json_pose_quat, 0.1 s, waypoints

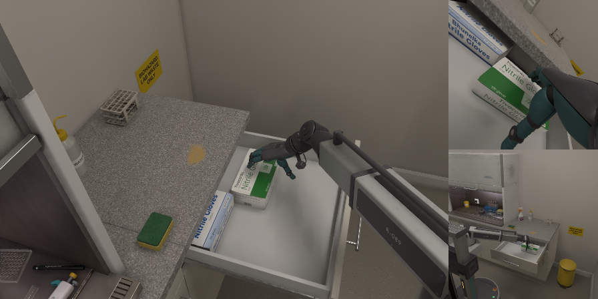R 533 -481 83, 7 -1 -100, 100 1 7, 93, tips 14 -29 112, 22 121 108, 5 122 112, -13 122 109, -29 115 88. Camera 347 339 1015, 28 -66 -70, -94 -34 -6
{"arm": {"position": [0.533, -0.481, 0.083], "rotation": [0.028, 0.704, 0.709, 0.020], "gripper": 0.093, "thumb": [0.014, -0.029, 0.112], "index": [0.022, 0.121, 0.108], "middle": [0.005, 0.122, 0.112], "ring": [-0.013, 0.122, 0.109], "little": [-0.029, 0.115, 0.088]}}

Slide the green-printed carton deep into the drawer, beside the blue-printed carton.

{"arm": {"position": [0.441, -0.477, 0.072], "rotation": [0.048, 0.702, 0.710, 0.045], "thumb": [0.015, -0.029, 0.112], "index": [0.021, 0.122, 0.107], "middle": [0.005, 0.123, 0.111], "ring": [-0.013, 0.124, 0.107], "little": [-0.030, 0.117, 0.085]}}
